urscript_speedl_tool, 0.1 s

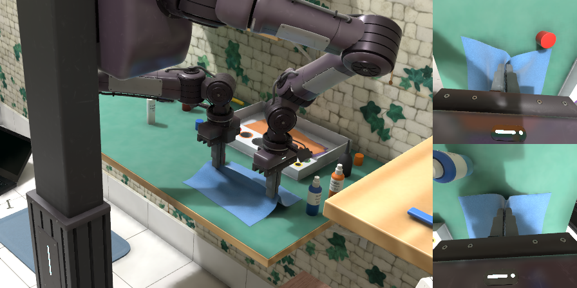R 175 801 1250, 1 100 1, -71 2 -70, 2. L 42 802 1385, 1 100 1, 71 -1 70, 2. Base. Camera 852, 2 48 88, 100 -5 0

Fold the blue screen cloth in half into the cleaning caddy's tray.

speedl(in_tool([0.002, -0.006, -0.103, 0.16, -0.08, 0.01]), a=5) # right
rq_move(255) # right
speedl(in_tool([-0.003, 0.000, -0.100, -0.15, -0.04, 0.00]), a=5) # left
rq_move(255) # left
set_base([0.000, 0.000, 0.00])
